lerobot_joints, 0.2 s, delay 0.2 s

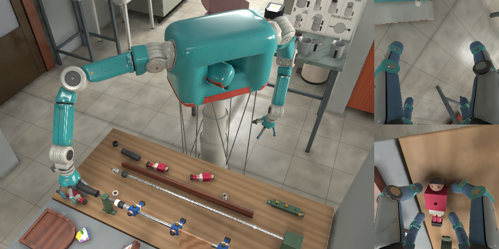R joints -16 88 -36 74 -65 30 62, 209 -720 840, 21 -4 -98, 11 99 -2, 64, tips 0 -38 123, 39 0 123, 0 39 123, -38 0 123. L joints -27 35 -44 77 -154 50 -116, -69 358 588, -33 -1 -94, -74 -61 27, 126, tips 0 73 123, 73 0 123, 0 -73 123, -73 0 123. Torso joints 569. Base. Camera 1123 -531 2032, -67 23 -70, 34 94 -1
{"right_j1.pos": -16.1, "right_j2.pos": 88.5, "right_j3.pos": -35.6, "right_j4.pos": 74.4, "right_j5.pos": -65.4, "right_j6.pos": 29.8, "right_j7.pos": 62.1, "right_grip.pos": 50, "right_thumb_x.pos": 0.0, "right_thumb_y.pos": -38.3, "right_thumb_z.pos": 122.9, "right_index_x.pos": 38.7, "right_index_y.pos": 0.0, "right_index_z.pos": 122.8, "right_middle_x.pos": 0.0, "right_middle_y.pos": 38.7, "right_middle_z.pos": 122.7, "right_ring_x.pos": -38.3, "right_ring_y.pos": 0.0, "right_ring_z.pos": 122.7, "left_j1.pos": -26.9, "left_j2.pos": 35.2, "left_j3.pos": -43.6, "left_j4.pos": 76.9, "left_j5.pos": -154.2, "left_j6.pos": 49.9, "left_j7.pos": -116.3, "left_grip.pos": 100, "left_thumb_x.pos": 0.0, "left_thumb_y.pos": 72.7, "left_thumb_z.pos": 123.1, "left_index_x.pos": 72.8, "left_index_y.pos": 0.0, "left_index_z.pos": 123.1, "left_middle_x.pos": 0.0, "left_middle_y.pos": -72.8, "left_middle_z.pos": 123.1, "left_ring_x.pos": -72.8, "left_ring_y.pos": 0.0, "left_ring_z.pos": 123.1, "t1.pos": 569.2, "forward.pos": 0.0, "left.pos": 0.0, "turn_left.pos": 0.0}

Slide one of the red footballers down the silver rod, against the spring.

{"right_j1.pos": -16.0, "right_j2.pos": 88.4, "right_j3.pos": -35.6, "right_j4.pos": 74.3, "right_j5.pos": -65.4, "right_j6.pos": 29.9, "right_j7.pos": 62.0, "right_grip.pos": 43, "right_thumb_x.pos": 0.0, "right_thumb_y.pos": -33.3, "right_thumb_z.pos": 122.9, "right_index_x.pos": 33.7, "right_index_y.pos": 0.0, "right_index_z.pos": 122.8, "right_middle_x.pos": 0.0, "right_middle_y.pos": 33.7, "right_middle_z.pos": 122.7, "right_ring_x.pos": -33.3, "right_ring_y.pos": 0.0, "right_ring_z.pos": 122.7, "left_j1.pos": -26.9, "left_j2.pos": 35.2, "left_j3.pos": -43.6, "left_j4.pos": 76.9, "left_j5.pos": -154.2, "left_j6.pos": 49.9, "left_j7.pos": -116.3, "left_grip.pos": 100, "left_thumb_x.pos": 0.0, "left_thumb_y.pos": 72.7, "left_thumb_z.pos": 123.1, "left_index_x.pos": 72.8, "left_index_y.pos": 0.0, "left_index_z.pos": 123.1, "left_middle_x.pos": 0.0, "left_middle_y.pos": -72.8, "left_middle_z.pos": 123.1, "left_ring_x.pos": -72.8, "left_ring_y.pos": 0.0, "left_ring_z.pos": 123.1, "t1.pos": 569.2, "forward.pos": -0.1, "left.pos": 0.0, "turn_left.pos": 0.0}
